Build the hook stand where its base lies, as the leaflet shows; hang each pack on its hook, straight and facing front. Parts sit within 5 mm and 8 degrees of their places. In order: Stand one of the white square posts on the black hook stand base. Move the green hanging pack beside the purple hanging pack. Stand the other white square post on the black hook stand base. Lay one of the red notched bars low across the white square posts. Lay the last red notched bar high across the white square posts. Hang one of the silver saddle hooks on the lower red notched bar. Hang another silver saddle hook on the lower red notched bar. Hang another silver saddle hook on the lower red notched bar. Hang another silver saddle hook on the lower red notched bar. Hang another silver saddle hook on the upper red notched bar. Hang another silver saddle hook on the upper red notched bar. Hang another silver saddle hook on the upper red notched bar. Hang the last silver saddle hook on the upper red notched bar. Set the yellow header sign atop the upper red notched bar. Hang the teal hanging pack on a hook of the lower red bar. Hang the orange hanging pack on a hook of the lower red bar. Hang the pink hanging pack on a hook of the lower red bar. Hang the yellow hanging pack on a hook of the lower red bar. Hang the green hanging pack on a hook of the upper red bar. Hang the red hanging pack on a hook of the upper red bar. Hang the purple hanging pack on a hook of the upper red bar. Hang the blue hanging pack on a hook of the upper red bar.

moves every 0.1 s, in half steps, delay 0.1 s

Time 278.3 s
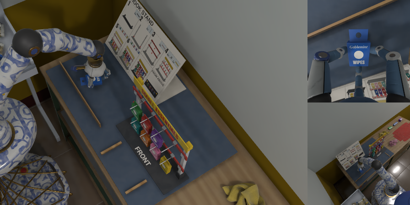C561 R455900496490599510534494594057t500463647i532519647m469518646e410784456

R546472383530562522500
R546472380532566518500
R546472380532568515500
R546472383531570514500
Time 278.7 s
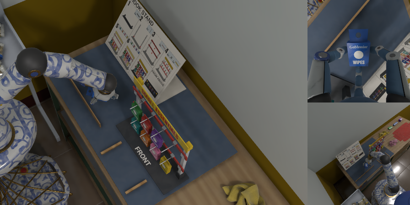C561 R465893472486592538572484567057t500463647i532518647m469518646e417780433

R547470385531570511500e500494419
R546470383533570513500
R549470383533570513500
R548468386531570511500
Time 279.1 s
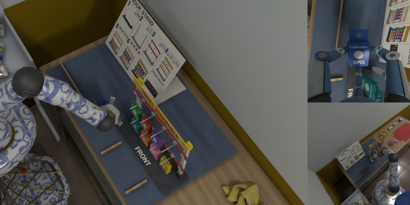C561 R475887447504579561597481517057t500463647i532518647m469518646e417778415

R548468386532570508500
R548466392535566506500
R550466392538564503500
R552464394540562499500t500505499i495495499m504497500
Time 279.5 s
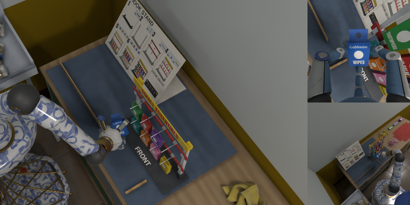C561 R486879424533563570593491464057t500463647i532518647m469518646e415779401

R554462394542560498500
R559460396544556498500
R564460400547552499500
R562462414546546504500
